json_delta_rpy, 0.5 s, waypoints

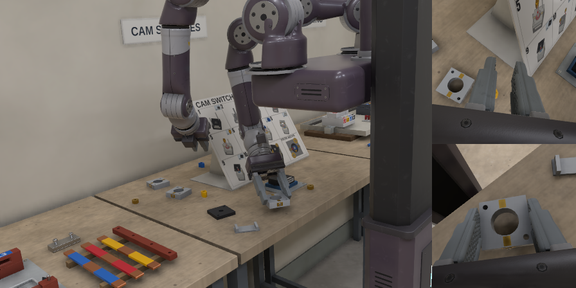R 158 87 39, -66 39 -64, 52 86 0, 55. L 392 126 157, 39 -64 -66, -86 -52 0, 21. Base. Camera -498 920 466, 70 -67 -25, -71 -70 -8

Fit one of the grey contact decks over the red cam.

{"right": {"position": {"x": 40.8, "y": -84.2, "z": 91.4}, "rotation": {"roll": 0.4, "pitch": 0.2, "yaw": -25.6}, "grip": 0.48}, "left": {"position": {"x": 0.1, "y": -0.4, "z": 0.1}}, "base": {"forward": -0.2, "left": 0.0, "turn_left": 0.0}}
